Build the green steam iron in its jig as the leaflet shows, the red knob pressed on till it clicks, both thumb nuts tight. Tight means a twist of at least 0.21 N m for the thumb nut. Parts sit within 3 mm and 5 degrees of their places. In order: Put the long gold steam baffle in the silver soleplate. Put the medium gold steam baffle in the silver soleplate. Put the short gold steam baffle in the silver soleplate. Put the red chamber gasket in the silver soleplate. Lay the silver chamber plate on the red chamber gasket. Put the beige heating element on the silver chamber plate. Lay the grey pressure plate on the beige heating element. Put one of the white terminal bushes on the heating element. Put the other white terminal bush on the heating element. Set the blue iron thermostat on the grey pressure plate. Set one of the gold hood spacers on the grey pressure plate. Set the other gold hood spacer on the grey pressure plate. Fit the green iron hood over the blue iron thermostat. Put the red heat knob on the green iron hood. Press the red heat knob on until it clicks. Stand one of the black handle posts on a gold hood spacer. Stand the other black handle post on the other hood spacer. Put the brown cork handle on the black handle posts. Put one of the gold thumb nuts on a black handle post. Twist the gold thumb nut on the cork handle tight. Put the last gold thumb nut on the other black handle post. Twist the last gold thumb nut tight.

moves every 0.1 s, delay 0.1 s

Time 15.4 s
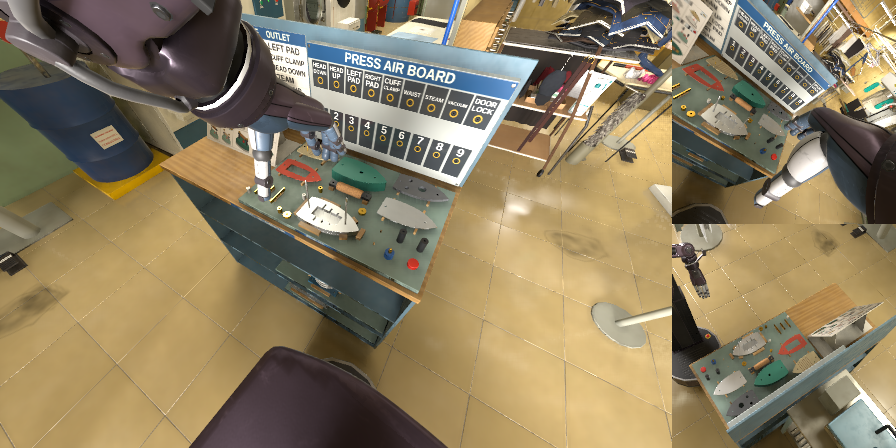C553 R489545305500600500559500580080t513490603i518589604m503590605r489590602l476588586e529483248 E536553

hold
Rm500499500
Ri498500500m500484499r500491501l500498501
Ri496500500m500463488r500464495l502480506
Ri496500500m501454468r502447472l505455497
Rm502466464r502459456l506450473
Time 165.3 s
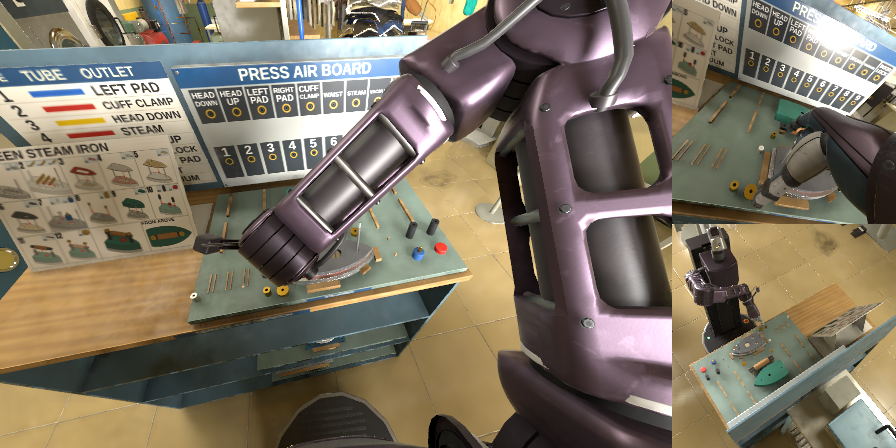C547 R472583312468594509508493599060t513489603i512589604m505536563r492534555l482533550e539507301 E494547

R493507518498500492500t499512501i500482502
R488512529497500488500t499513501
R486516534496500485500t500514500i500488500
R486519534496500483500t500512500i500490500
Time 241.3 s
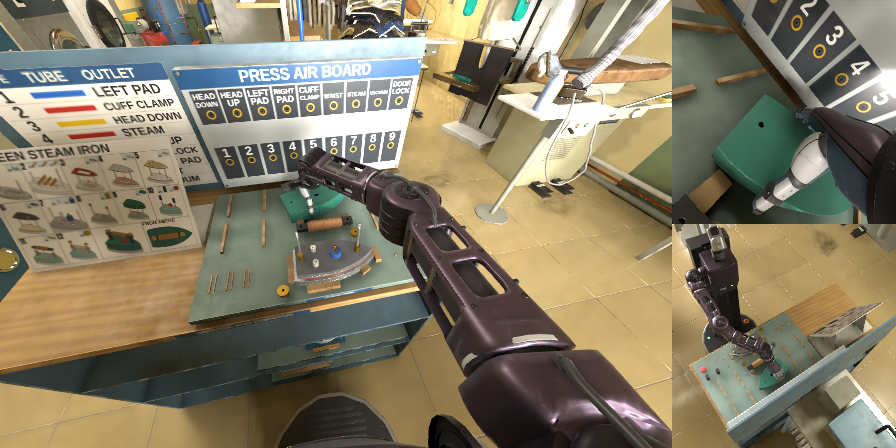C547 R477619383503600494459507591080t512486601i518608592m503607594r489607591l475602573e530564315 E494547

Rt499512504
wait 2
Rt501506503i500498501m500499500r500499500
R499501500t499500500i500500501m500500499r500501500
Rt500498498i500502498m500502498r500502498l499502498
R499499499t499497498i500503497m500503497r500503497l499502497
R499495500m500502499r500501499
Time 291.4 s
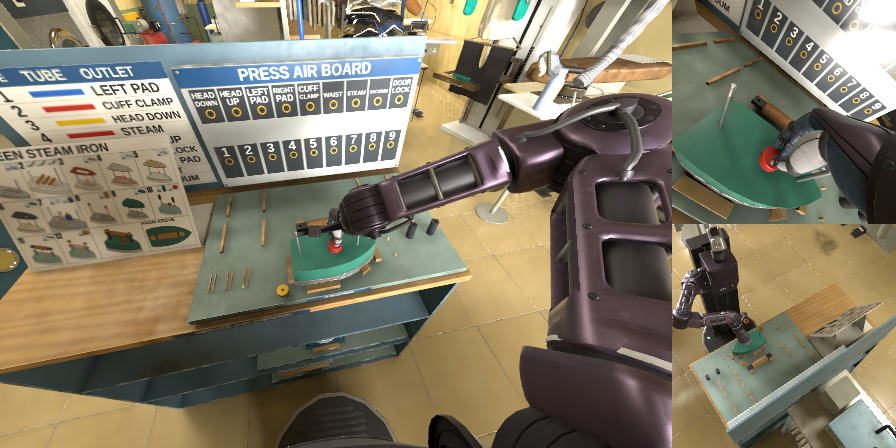C547 R501602332491599496481503598002t513532605i520548605m506546605r492534555l482532550e572531306 E494547

Ri500495500
R499502499t500507498i499497499m499497499
R499506499t501515494i498494497m499493496r500500499l500501499
R499510499t501510497i499497499m499495498r500500497l501500498e499502502
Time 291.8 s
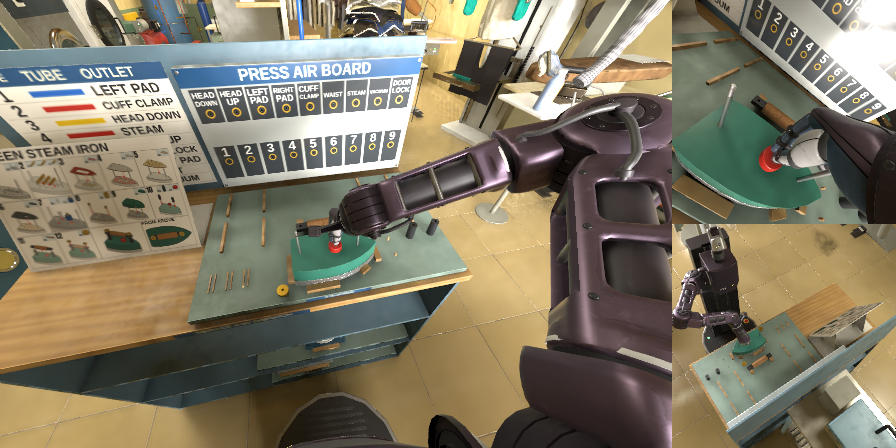C547 R501602332491599496481502598000t513536605i520543605m505542605r492534555l482532550e572532306 E494547

R499512498t500505498i500498499m500498499l501500498e497505503
R499513498t502519491i498491496m499492496l500500498
Rt504531482i496485493m498486492r500500498l500500498
Rt507539472i495480489m498481488r500500498l500500498
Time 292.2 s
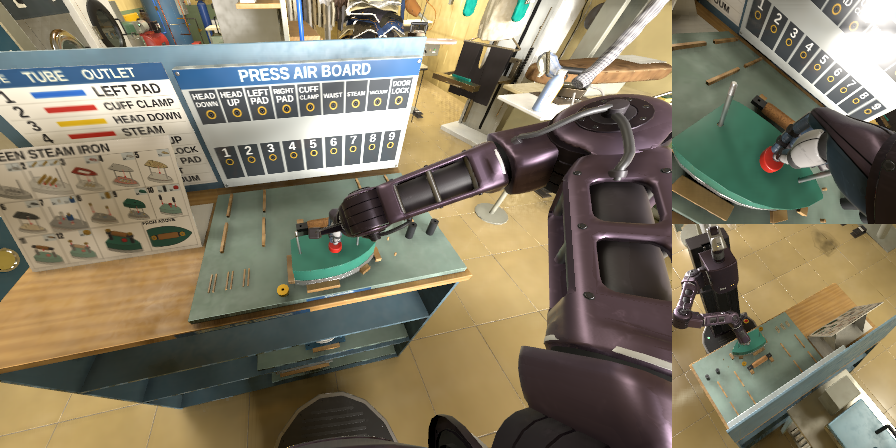C547 R501603333490599497481501598000t513539604i520543605m505541604r492534552l482533547e571532307 E494547

R500512500t506537473r500500498
Rt505533477i495485491m498484490r500500498l501501498
R500510500i496486492m498485491l500500499
R500501500t504521487i498494496m499493495r500501500l500500501
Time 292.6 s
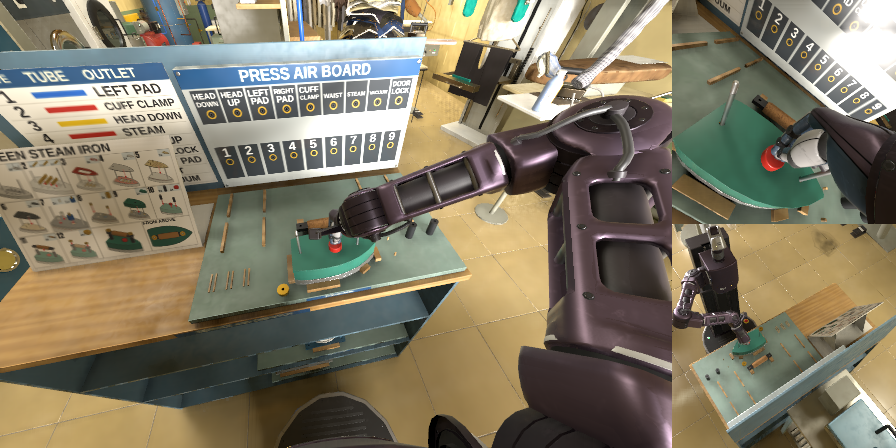C547 R501603333490599497481501598000t513540604i519540604m505540603r492534549l482533545e572532307 E494547

R500490500t501496499i500509501m500510501r500500503
R499474501t500479501i500519501m500518502l500500504
R501460500t499476502i500517501m500518502r500499503
R511454503i500513500m499514501r500500502l500500503
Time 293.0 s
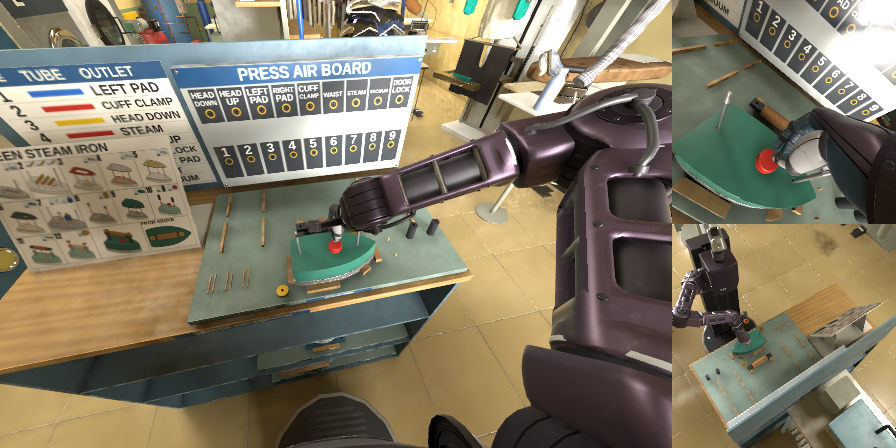C547 R501595332491599496481503598019t513524604i520557605m506556605r492533553l482533548e573526303 E494547

R524456508500501500500r500500502e525478475
R538476515500505498500i500502500
R548497519501508497500r500500501
R551514521501509496500r500500501
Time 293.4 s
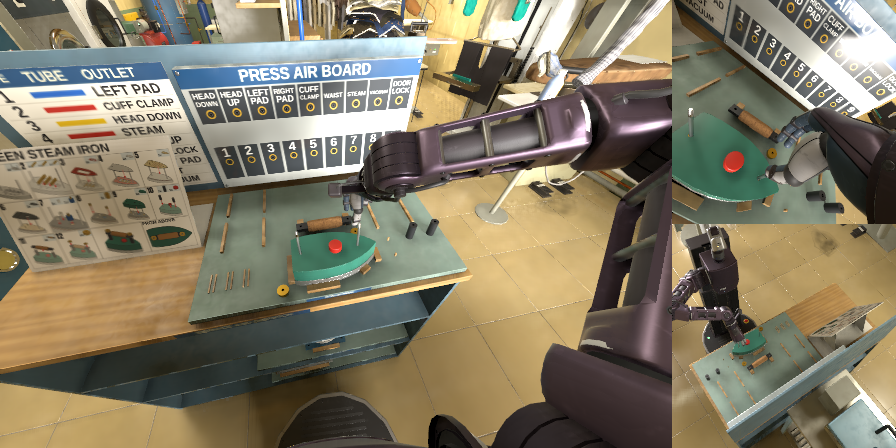C547 R515585337492600497486502599034t513516605i520563605m505563605r492533555l482533550e584523295 E494547

R552521521501508496500
R551523520501508497500e528527486
R551523520502508497500e526526485
R551523520502507497500e524529485
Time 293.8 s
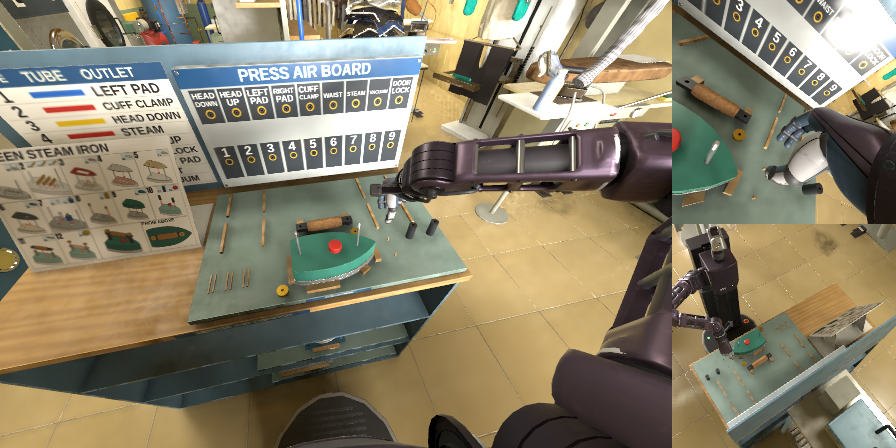C547 R535593346496600498497501600034t513516605i520563605m505563605r492533555l482533550e595532289 E494547

R550523520501507497500e521529486
R543525517501506497500e515525490
R533527513501505497500e508518495
R518524507e503511499
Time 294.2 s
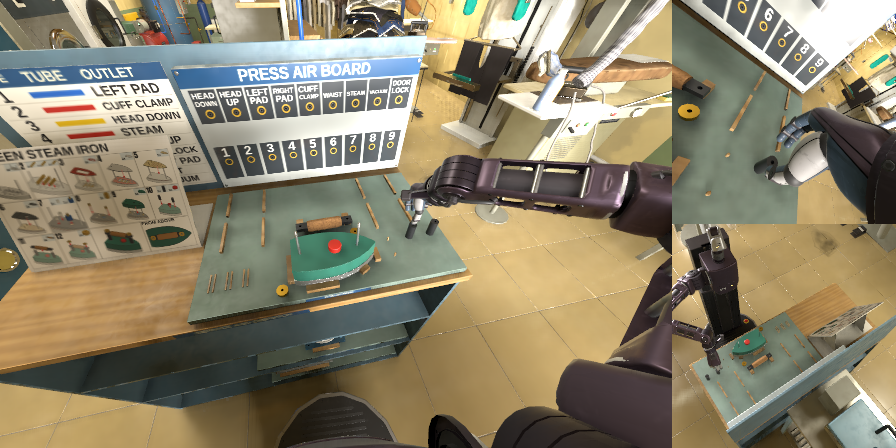C547 R552603353499600500505500600034t513516605i520563605m505563605r492533555l482533550e601541286 E494547

R506519502e500506501
R500510500e500504501
hold
R499500499
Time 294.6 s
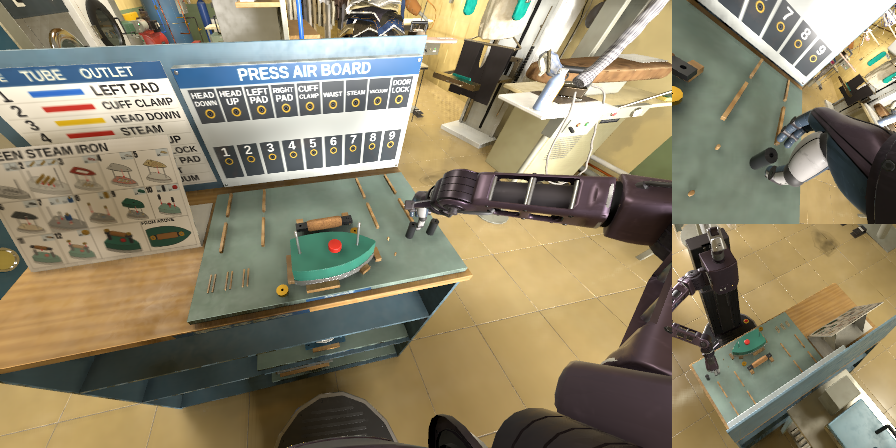C547 R555608354500600500506500600034t513516605i520563605m505563605r492533555l482533550e601543286 E494547

hold
hold
hold
R498505500
R497511500
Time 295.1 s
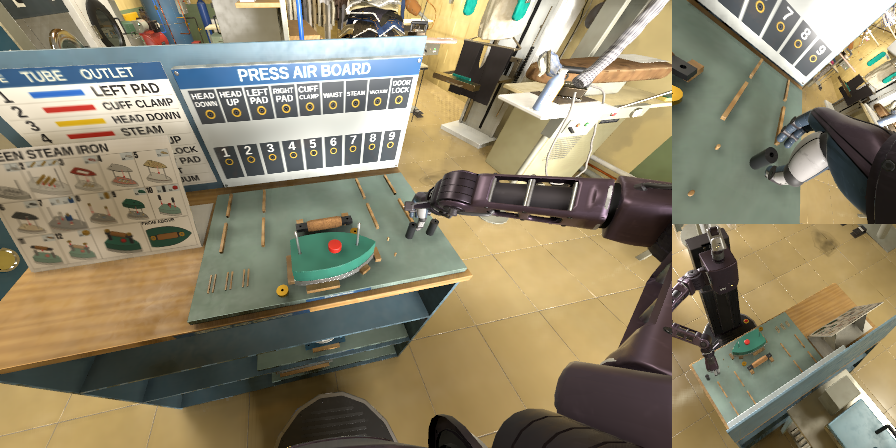C547 R555609354500600500506500600034t513516605i520563605m505563605r492533555l482533550e601544286 E494547

R497514500
R498512500
R499507500
R499503499
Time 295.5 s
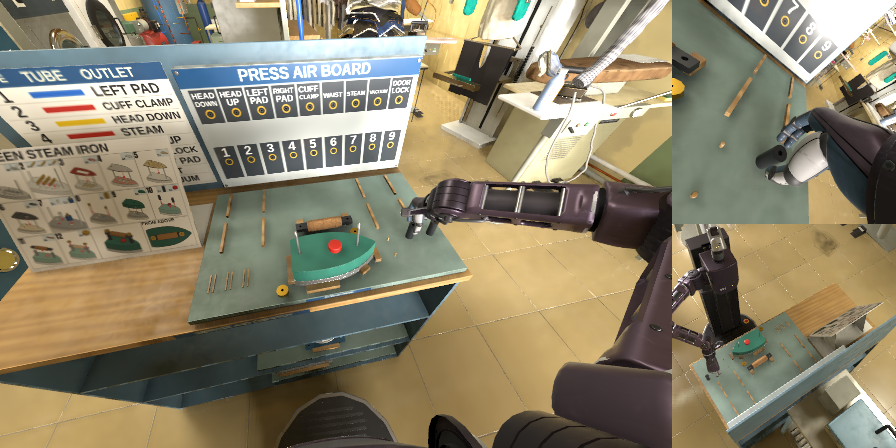C547 R554614354500600500506500600034t513516605i520563605m505563605r492533555l482533550e600546288 E494547

hold
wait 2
Rt500506500i500495500m500496500
hold
Rt500506500i500495500m500496500
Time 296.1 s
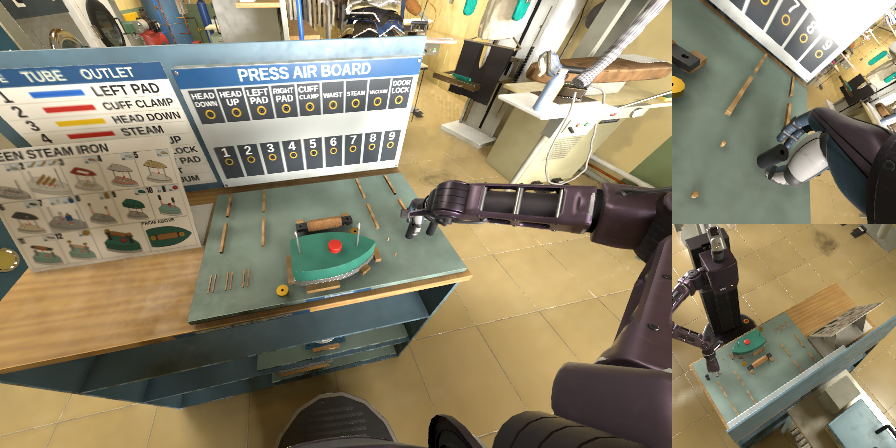C547 R554614354500600500506500600029t513519605i520560605m505561605r492533555l482533550e600546288 E494547

Rt500505500i500495500m500496500
Rt500505500i500495500m500496500
Rt500505500i500494500m500496500
Rt499505500i500494500m500496500
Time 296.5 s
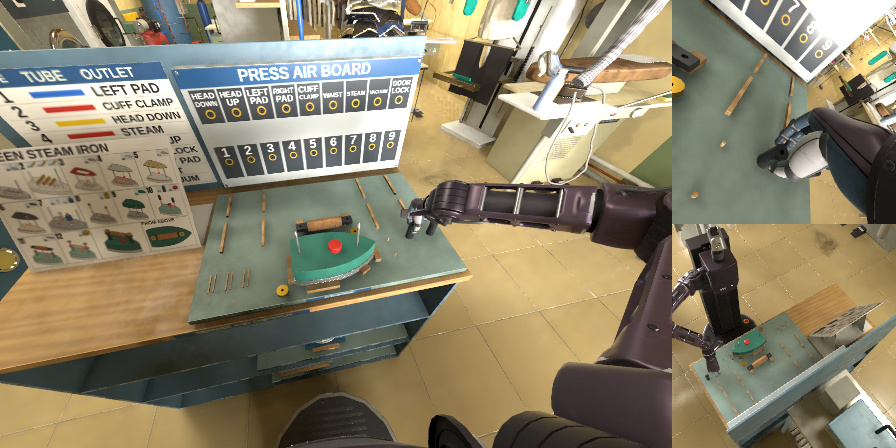C547 R554614354500600500506500600018t513525605i520554606m505556605r492533555l482533550e600546288 E494547

Rt500500499i500500499m500495500
Rt500506498i499497498m500499499
Rt501514496i499493498m500497498r500501498l500500499
Rt502517495i499492498m500496498r500500497l501500498
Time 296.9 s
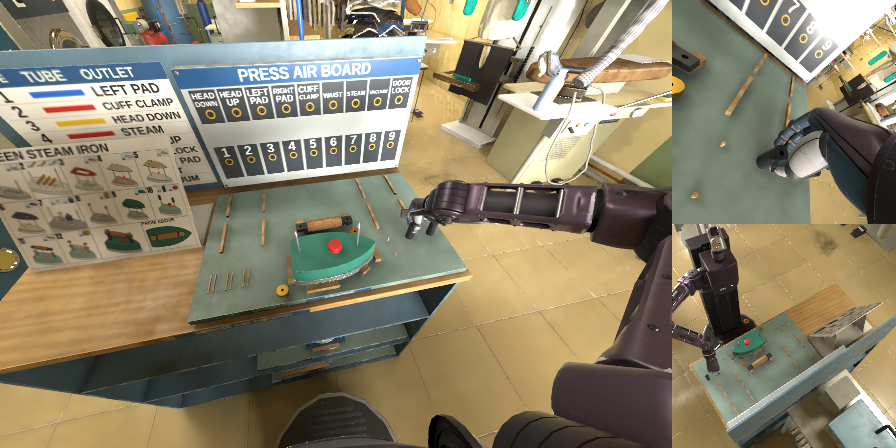C547 R554614354500600500506500600015t513525605i520553605m505554605r492533555l482533550e600546288 E494547

Rm500494498
R499497499t502514496r500500498l501500498
R499493499r500500498l500500498
R499485500r500500498
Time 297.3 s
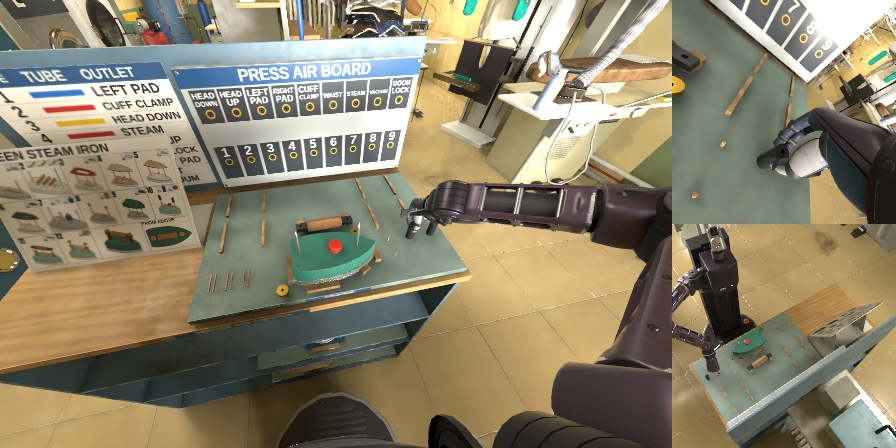C547 R554614354500600500506500600014t513527605i521552605m505554605r492534552l483533547e600545287 E494547

R499476500r500500498l500500498
R499464499
R497452498r500500498l500501498e503481491
R491446496e500477493
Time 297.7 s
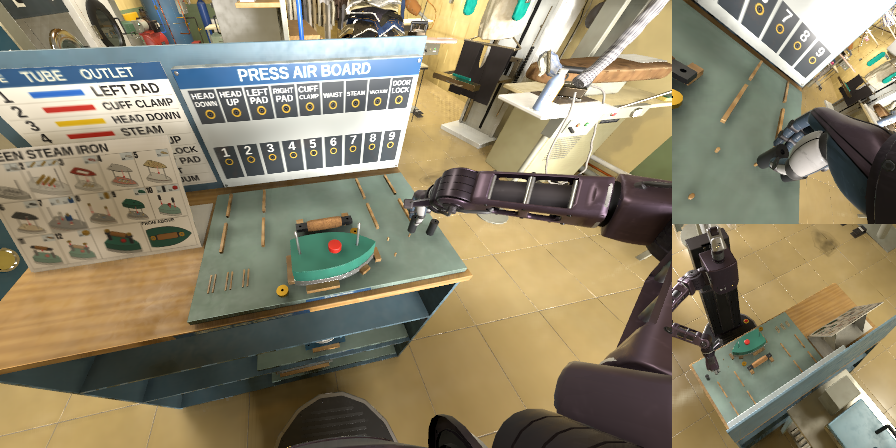C547 R554603354500600500506500600014t513527605i521552605m505554605r492533550l482533545e601540285 E494547

R482447493t502515495i498491497m500493497r500501498e495476498
R470454489500499500500t503516494i498490497m500492497l500501499e490477504
R458465485500496500500t503518493m500491496e485478509
R451475482500494500500t502516494m500492497r499501499l500501499
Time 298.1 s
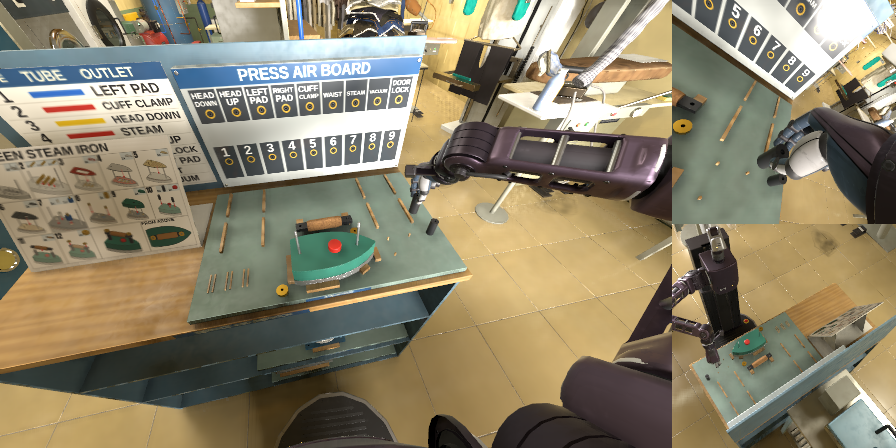C547 R546584351500600501505499600013t513527604i521552606m505554605r492534548l482535543e597531286 E494547

R447483481499493500500t502518493i498489496
R445487480499494500500t502519493m500491496r499501500
R445489480500495500500r500501500e468479519
R445489480500495500500e463471515
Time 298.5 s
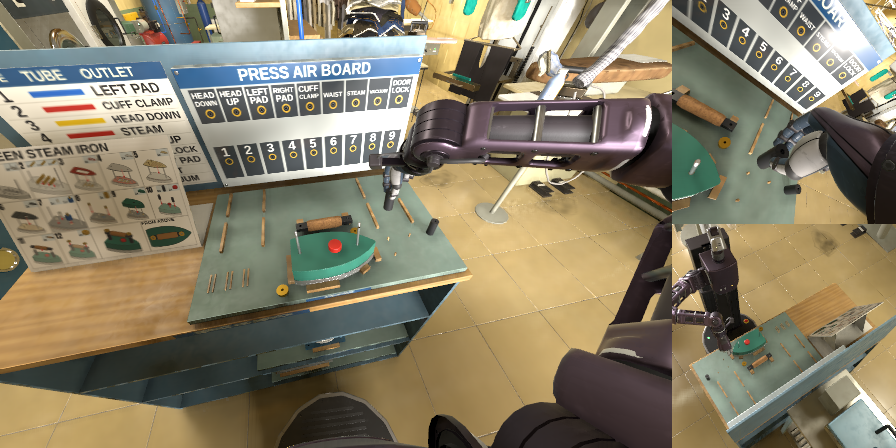C547 R526577344500600500497500600013t513527604i521552605m505554605r491535547l482535543e587524293 E494547

R444488480500494500500e459470513
R445489480500494500500e458474511
R445489479500495501500e455472506
R446489480500495501500e453474504
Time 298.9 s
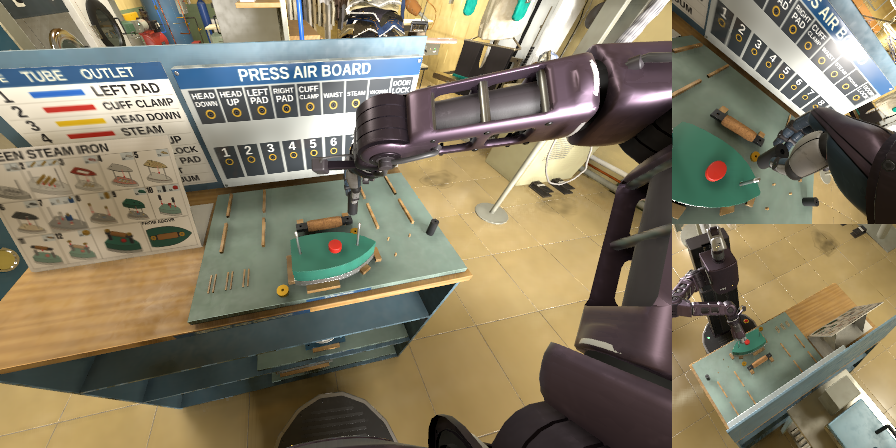C547 R505573336500600500489500599013t513527604i521552605m506554605r492536547l482535543e570512298 E494547

R445488480500495500500e453480504
R450493481500495500500e458489505
R460503485500496500500e465496506
R474511490500497501500
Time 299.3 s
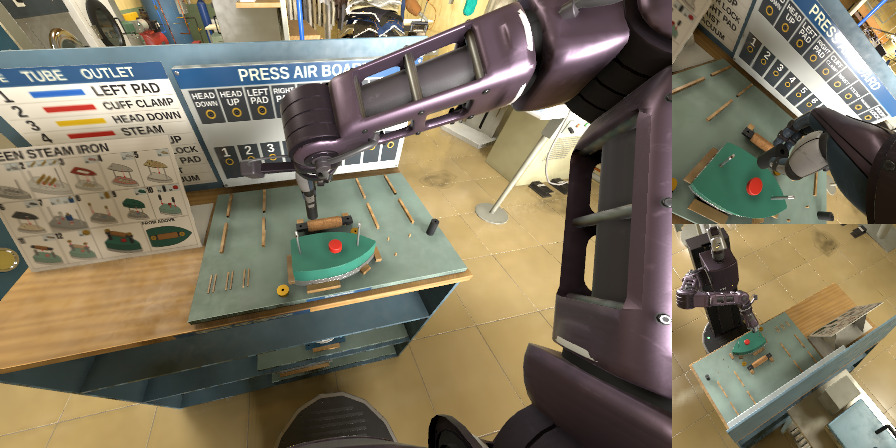C547 R485570329500600500483500599013t513527604i521552605m506554605r492536547l482535543e553506299 E494547

R487514495
R496511498t503513496i498492498m499494498
R500506499
hold
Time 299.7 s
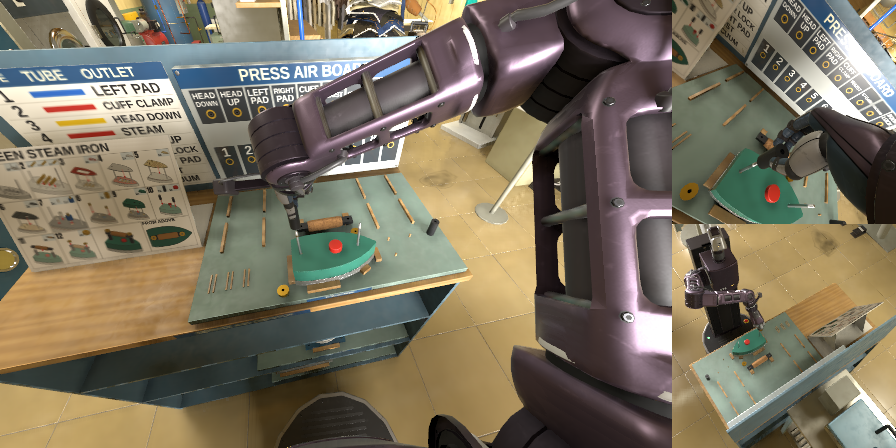C547 R480574327499600500481500598013t514527604i521552606m505554605r492536547l482535543e550508301 E494547

Ri498491497
hold
hold
hold
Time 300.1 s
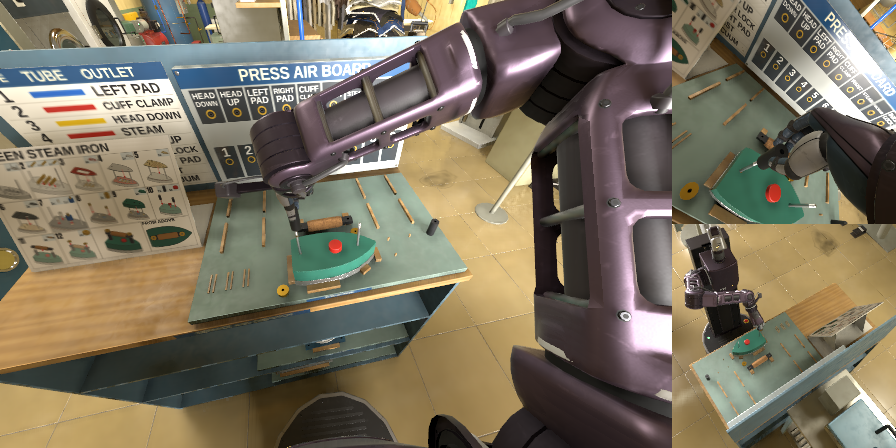C547 R480575327499600500481500598013t514527605i521552606m505553605r492536547l482535543e550508301 E494547

hold
R498503499500500499500
R497506500
R497508500
R497507500t501514496
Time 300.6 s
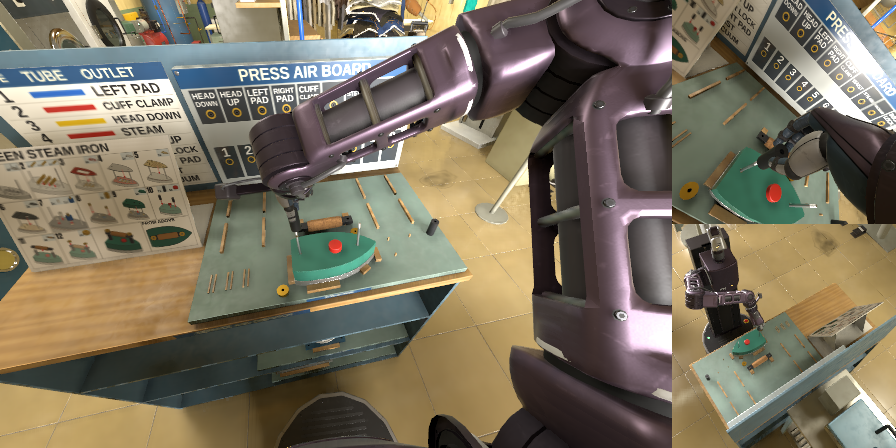C547 R480576328500600500481500598013t514527605i521552606m505553605r492536547l482535543e549509302 E494547

R498505500
hold
hold
hold
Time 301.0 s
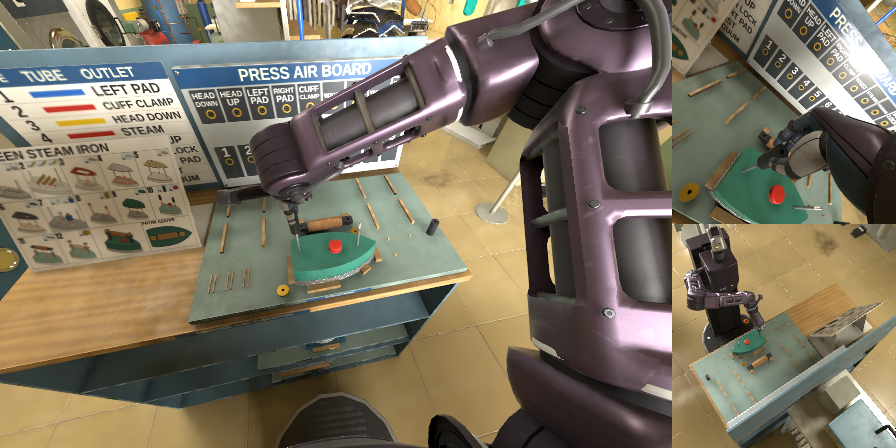C547 R480578328500600500481500598013t514526605i521552606m505553605r492536547l482535543e548510303 E494547

hold
R499502499
R499505499
R499507499
R499507499
hold
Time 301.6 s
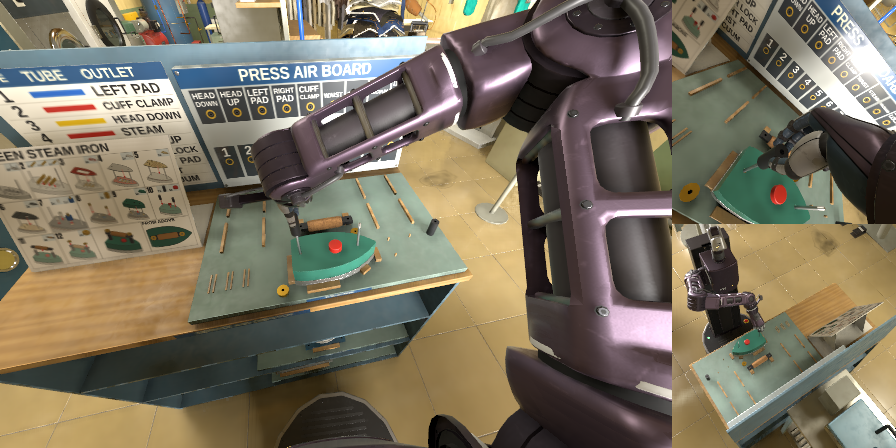C547 R479580328500600500481500598013t514526605i521552606m505553605r492536547l482535543e548511303 E494547

hold
hold
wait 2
R499513499t500514495
R499527499
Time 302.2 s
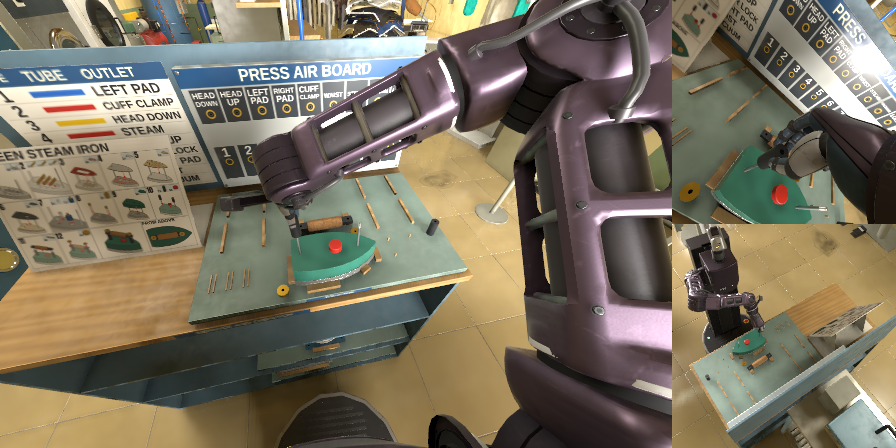C547 R479582328500600500481500598013t513527605i521552606m505553605r492536547l482535543e547512304 E494547

R499537499
R499537499e490519511
R499529499
R499519499
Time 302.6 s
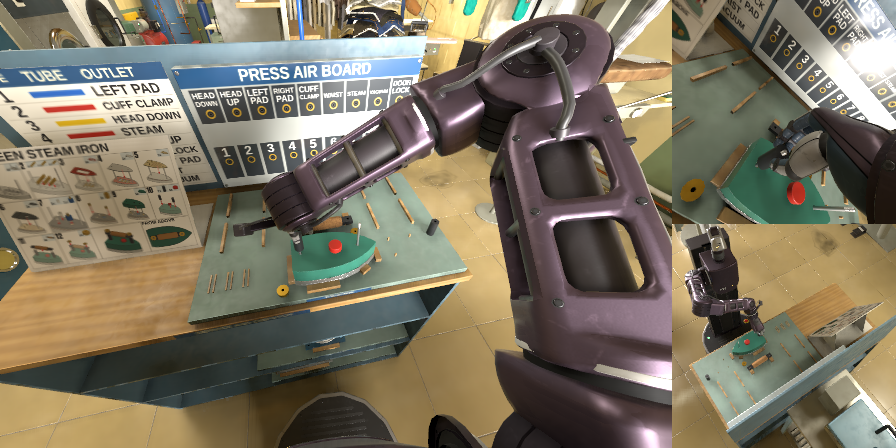C547 R480596328500600500481500598013t512526604i521551605m505553605r492536547l482535543e544519308 E494547

R499509499t503514496
hold
hold
R499500499t502511497i498494498m500496498
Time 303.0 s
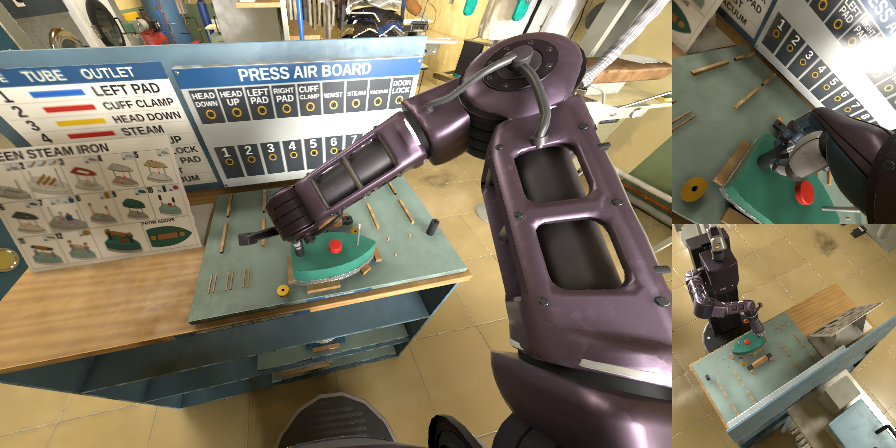C547 R480598328500600500481500598013t512526605i521551605m505553605r492536547l482535543e543521309 E494547

Rt501504499i499498499m500499499
Rt500499500i500501500m500501500
R499498499t500497500i501503500m500503500
R499492499t500495500i500505500m500505500
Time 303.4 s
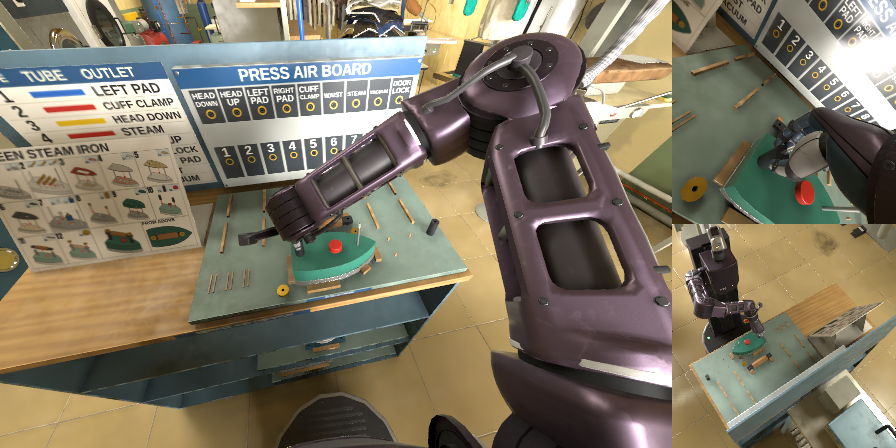C547 R480598328500600500481500598017t512524605i521553606m505555605r492536547l482535543e543521309 E494547

R499484499t500491500i500510500m500509501r500500503l501498502
R499478499t500494500i499507500m500505501r500499503l500499502
R500475499m501502500r500498506l500499505
R500477499r500499504l500499503
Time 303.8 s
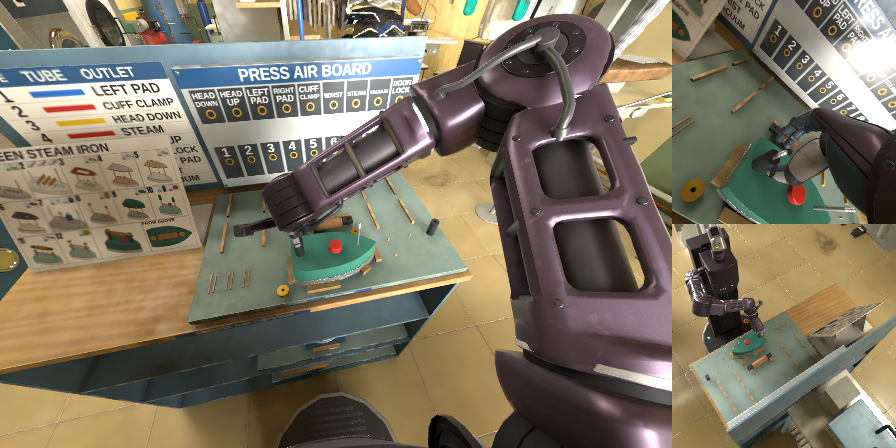C547 R480591328500600500481500598032t512517605i520562605m505562605r492534551l482534546e545516307 E494547

R500481499r500500503l500500502
R499489499r500500502l500500501
Rt501500500l500500501
R499499499l500500501
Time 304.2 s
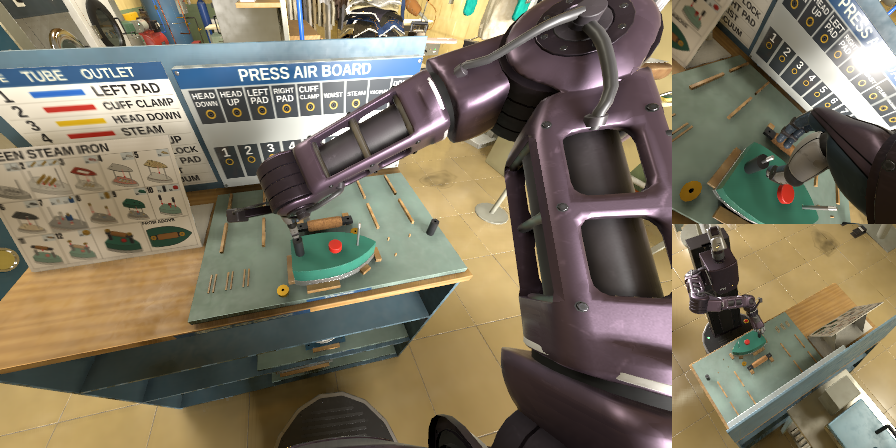C547 R480586328500600500481500598032t513517605i520562605m506562605r492534555l482533548e547514305 E494547

Rr500500501l500500501
hold
R501493500t500499500i500501500m500501500l501499501
R505482501
R517479505500501500500
R535486510500503500500e534494489
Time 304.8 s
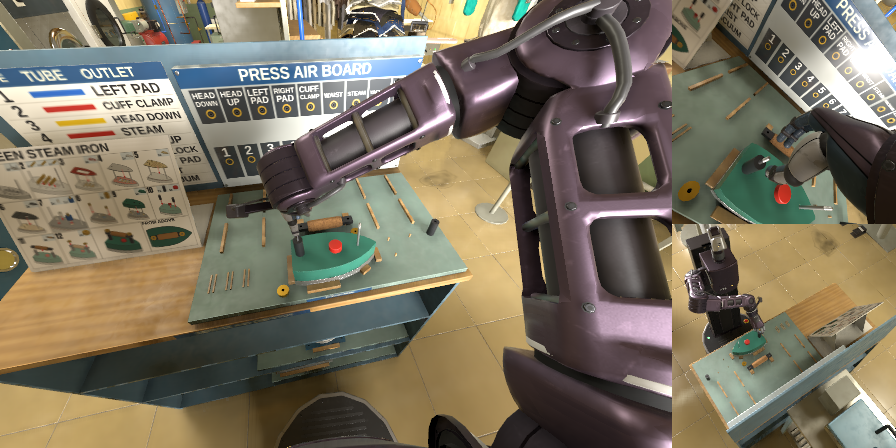C547 R481581328500600500481500598034t513516605i520562605m506562605r492534555l482533550e551512303 E494547

R549498514500505500500
R554507516500505500500
R554511517500505500500
R553512517500504499500
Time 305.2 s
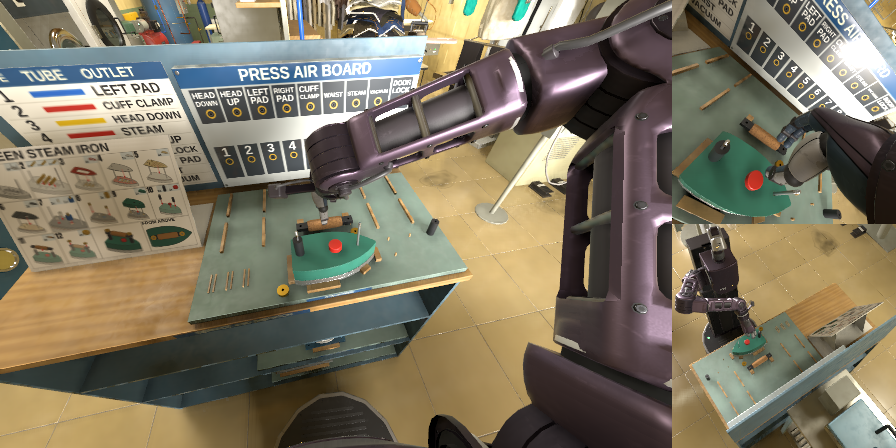C547 R500581334499600500487500599034t513516605i520563605m506563605r492534555l482532550e568514300 E494547

R554512517500504499500e544515485
R553512516500504500500e544522484
R553512516500505500500e544528483
R554513516500505499500e541530481
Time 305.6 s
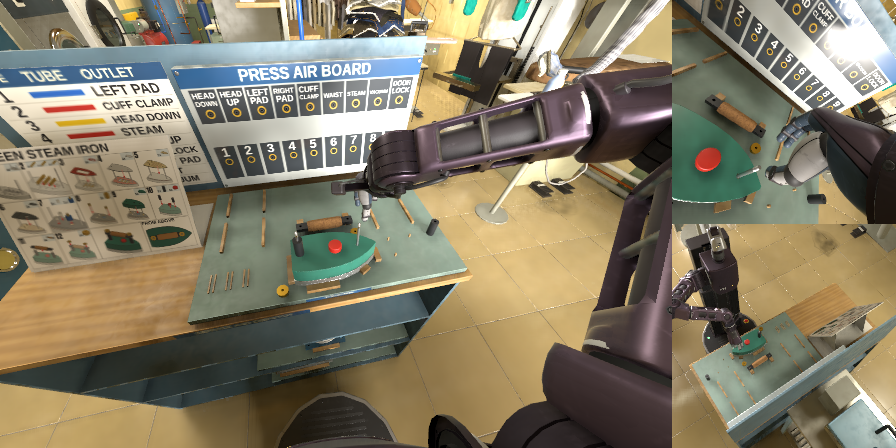C547 R521586341499600500492500600034t513516605i520563605m506563605r492534555l482532550e586523294 E494547

R554512517500504499500e537532480
R554512517500504499500
R553512517501505500500
R554512516501505500500e525526478
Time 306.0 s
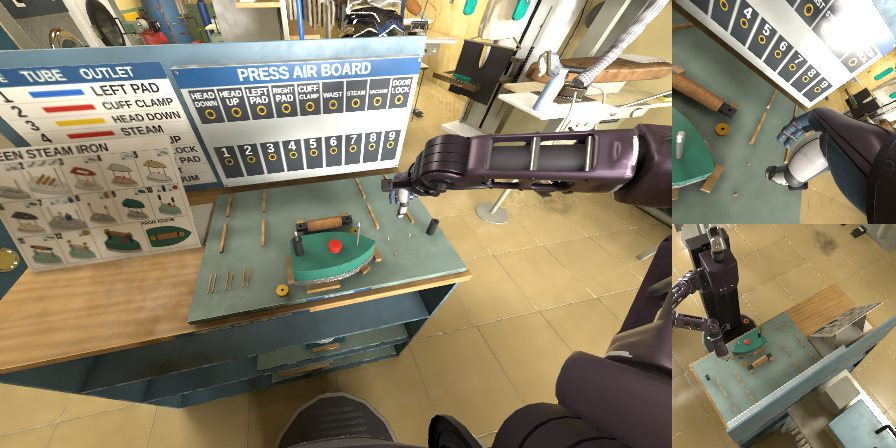C547 R542591348500600499498501600034t513516605i520563605m506563605r492534555l482532550e599534285 E494547

R554513516500505500500
R554514516500505499500
R545520514501504499500
R533530510
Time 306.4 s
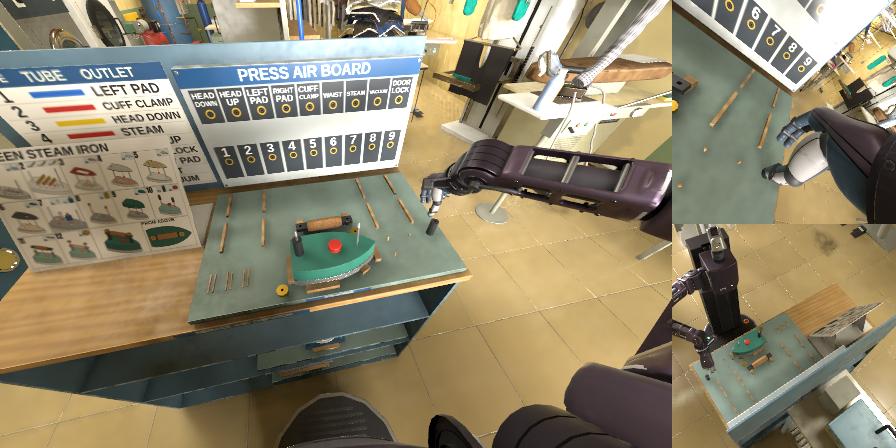C547 R563596355500600500505500600034t513516605i520563605m506563605r492534555l482532550e605542279 E494547

R518532506500501500500
R507526502
R501515500e500510502
R499506499
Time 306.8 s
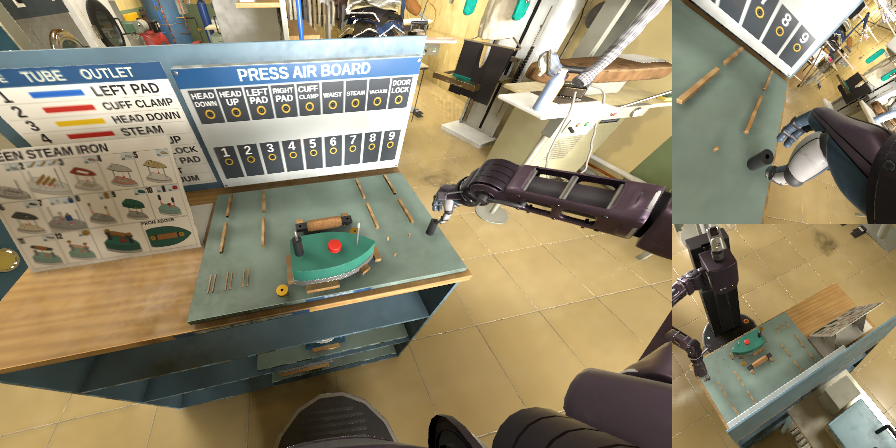C547 R570608357500600499506501600034t513516605i520563605m506563605r492534555l482532550e606546279 E494547

hold
hold
hold
hold
R498506501
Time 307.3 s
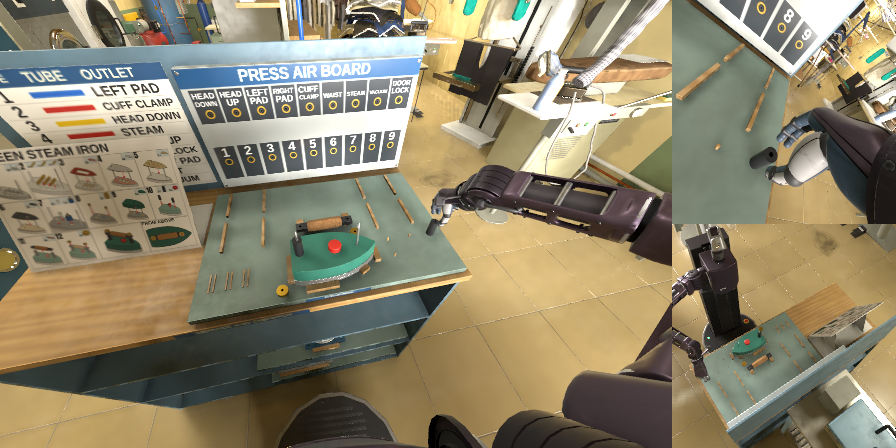C547 R571609357500600500506500600034t513516605i520563605m506563605r492534555l482532550e606547279 E494547

R497512501
R497515501
R498512500
R499507499
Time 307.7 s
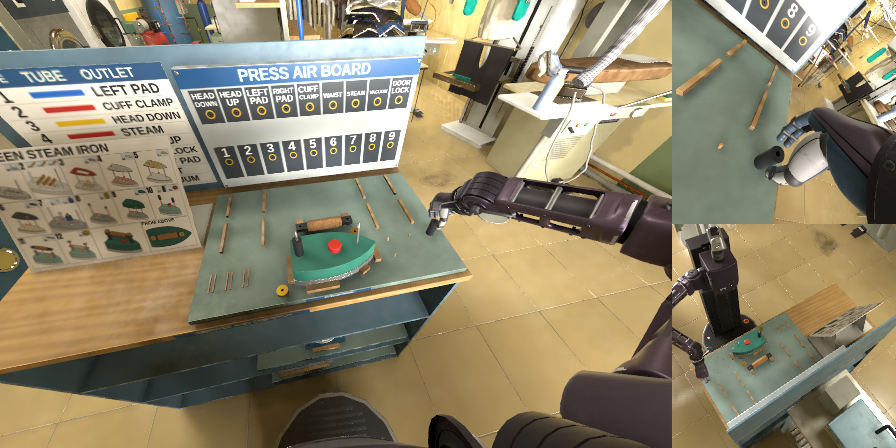C547 R570613357500600500506500600034t513516605i520563605m506563605r492534555l482532550e605548281 E494547

R499503499
hold
hold
Rt500506500i500495500m500495500
hold
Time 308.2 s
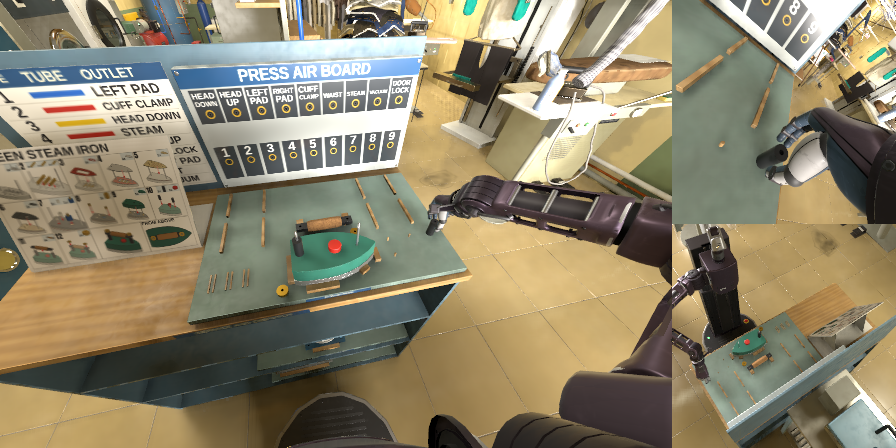C547 R570614357500600500506500600032t513517605i520561606m506561605r492534555l482532550e605549281 E494547

Rt500506500i500494500m500495500
Rt500505500i500494500m500495500
Rt500505500i500494500m500495500
Rt500504500i500494500m500495500
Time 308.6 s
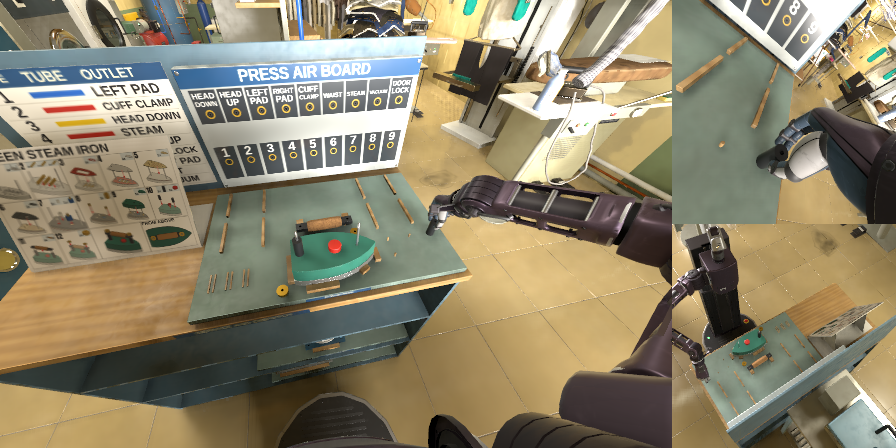C547 R570614357500600500506500600018t513524605i520554606m506555605r492534555l482532550e605549281 E494547

Rt500500499i500499500m500495500
Rt500505499i500497499m500499500
Rt501513496i499494498m499496498r500500498l500501499
Rt501517495i499492497m499495497l501500498
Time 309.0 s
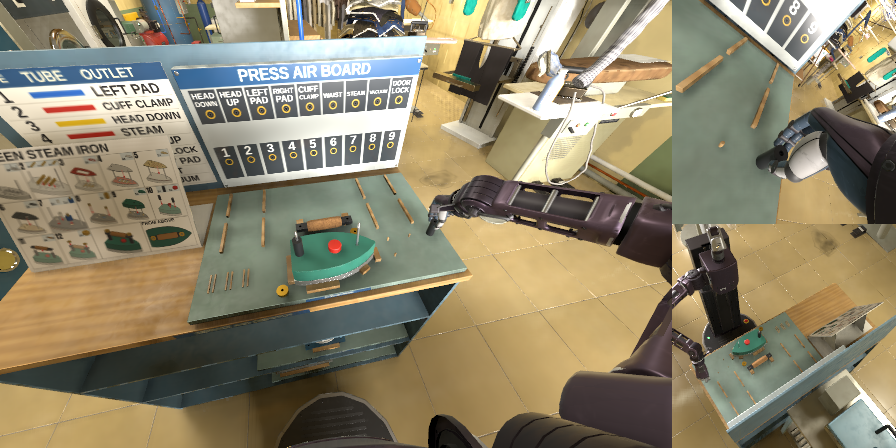C547 R570614357500600500506500600015t513524605i520552606m505553606r492534555l482533549e605549281 E494547

R499499499r500500497l501500498
R499495499m500494498l501500498
R498490499t502514496m500494498r500500498l500500498
R494483497r500500498l500500498
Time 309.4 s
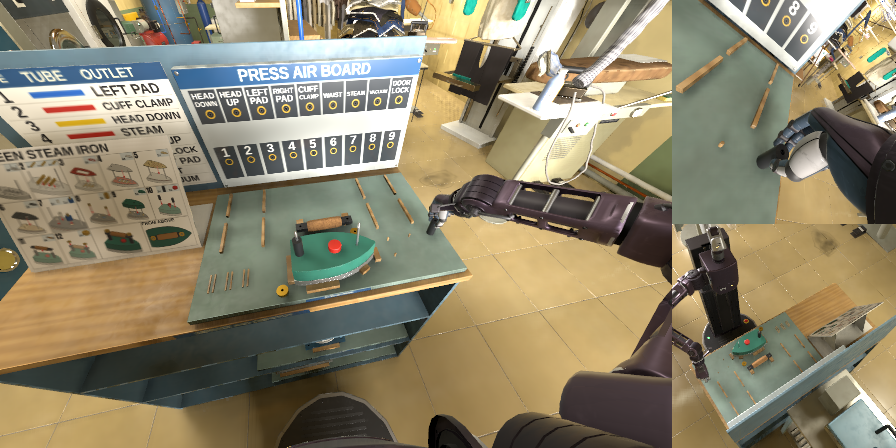C547 R570613357500600500506500600014t512526604i521552605m505552605r492534552l483533547e605548280 E494547

R488478495500499500500
R475473490500497500500t503514496m500494497r500500498l500500498
R462471484500495500500
R455470481500494500500i498492498r500500498l500501499e494485506
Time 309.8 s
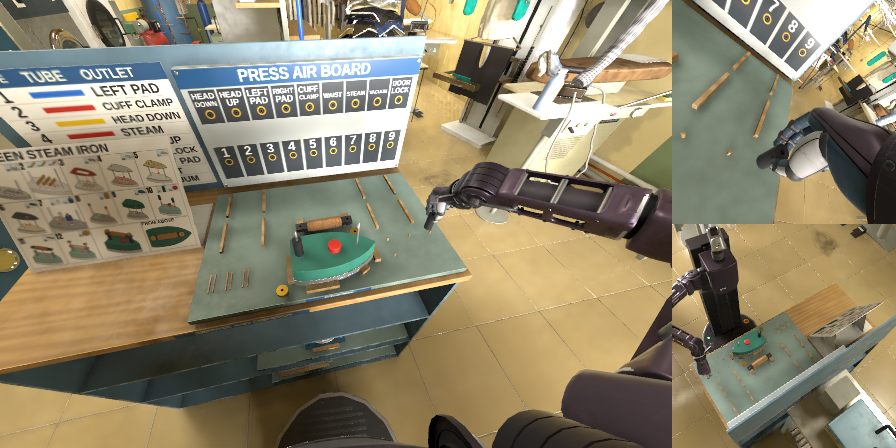C547 R561603354499600500503500600013t513526604i521552605m505552605r492534550l482533544e605545280 E494547

R454471480500494500500t502516495i498491497m500493497r500501498l500501499
R454471481500494500500t502517494i498490497
R453470480500494500500t502519493i498489496m500492496l500501499
R453470481500494500500r499501499
